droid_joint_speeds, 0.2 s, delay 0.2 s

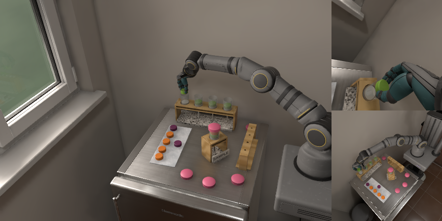R joints 28 58 20 40 -37 53 35, 658 -256 172, -1 0 -100, 73 -68 -1, 28, tips 13 18 104, 18 58 105, 3 59 105. Torso joints 574. Base. Camera 177 933 906, 37 -75 -55, -92 -39 -8

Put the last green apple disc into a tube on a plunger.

[0.01, -0.03, -0.01, 0.06, 0.00, -0.03, 0.02, 0.83, 0.000, 0.000, 0.000, 0.000, 0.000, 0.000, 0.000, 0.000, 0.000, 0.000, 0.000, 0.000, 0.00]
